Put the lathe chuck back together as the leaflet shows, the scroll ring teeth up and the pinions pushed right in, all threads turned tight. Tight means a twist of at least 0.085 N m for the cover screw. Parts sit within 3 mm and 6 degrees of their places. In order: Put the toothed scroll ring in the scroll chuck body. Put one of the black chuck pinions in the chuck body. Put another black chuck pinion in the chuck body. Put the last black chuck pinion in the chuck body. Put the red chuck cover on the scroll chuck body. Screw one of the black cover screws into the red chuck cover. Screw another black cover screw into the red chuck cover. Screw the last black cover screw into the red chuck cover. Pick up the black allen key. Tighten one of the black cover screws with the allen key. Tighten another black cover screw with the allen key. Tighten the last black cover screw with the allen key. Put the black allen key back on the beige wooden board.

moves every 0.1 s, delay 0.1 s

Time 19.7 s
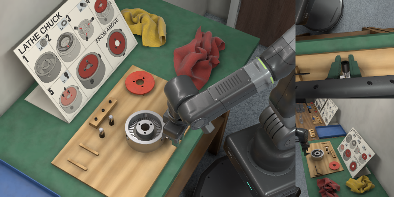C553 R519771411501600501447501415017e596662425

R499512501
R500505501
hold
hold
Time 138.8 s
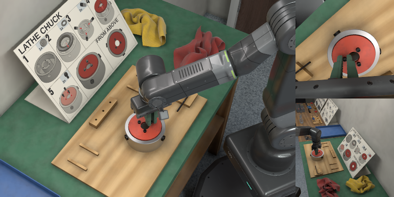C553 R500769428500600500406500465009e580664423

R501499500500559500500
R501499500500559500500
R501499500500559500500
R501499500500559500500
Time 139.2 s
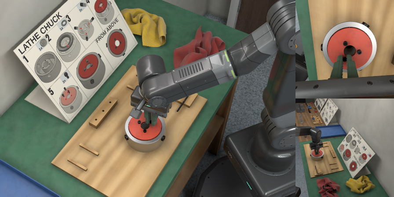C553 R500769428500600500414500551009e580664424

R501499500500555500510
R501499500500535500507
hold
R501499500500502500500
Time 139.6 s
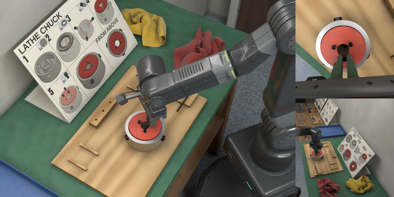C553 R500769428500600500462500592016e580664424

R500500500500496500500
R500500500500475500500
R501500500500453500500
R501499500500443500500
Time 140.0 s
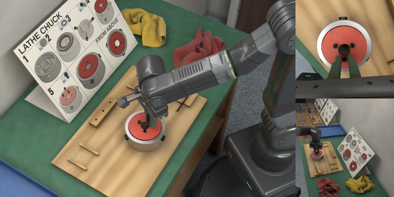C553 R499769428500600500448500585016e580664424

R501499500500441500500
R501500500500441500500
R501500500500441500500
R500500500500440500500
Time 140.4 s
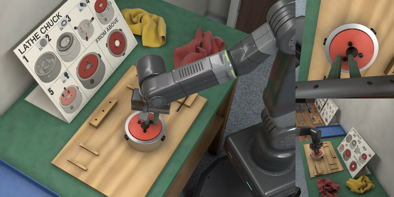C553 R500769428500600500400500504016e580664424

R500499500500440500500
R501499500500441500500
R501500500500441500500
R501500500500441500500
